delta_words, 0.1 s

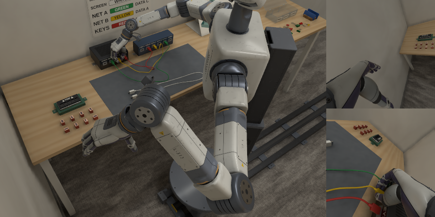R -220 1048 1303, -1 100 -1, -83 -2 -56, 10, tips 15 35 124, 24 60 125, 7 60 125, -10 40 66, -22 39 59. L -111 619 406, 0 100 0, 99 0 -10, 96, tips 15 12 123, 21 -106 124, 4 -106 125, -13 -107 122, -28 -104 102. Base. Camera 1097, 3 75 66, 100 -4 0

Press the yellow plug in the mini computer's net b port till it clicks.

R right 0 tipaway 0 close 10t503528488i498488495m499487494r500500497l501501497 L right 0 B500500500
